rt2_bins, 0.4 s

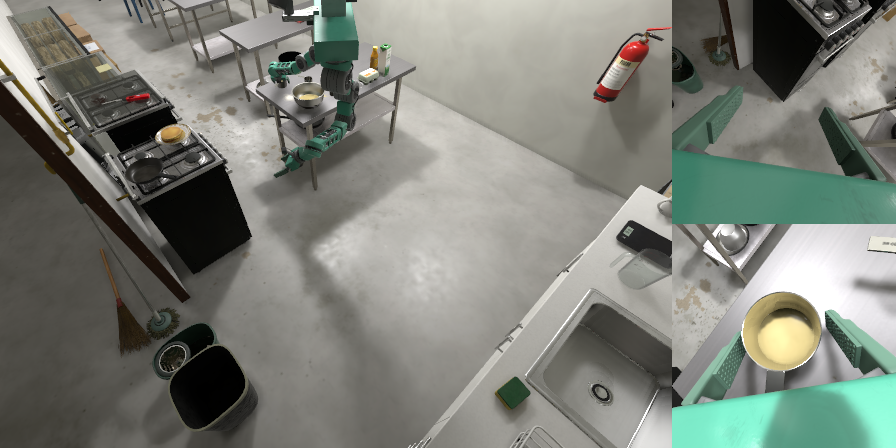R 398 -806 835, -6 -66 -75, -100 8 1, 104. L 300 416 1047, 74 -24 -63, -26 -96 6, 104. Base. Camera 49 1647 2154, -1 -61 -79, -100 4 -2

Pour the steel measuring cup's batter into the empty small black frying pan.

0 128 125 125 128 128 128 88 128 128 128 128 128 128 0 128 128 128
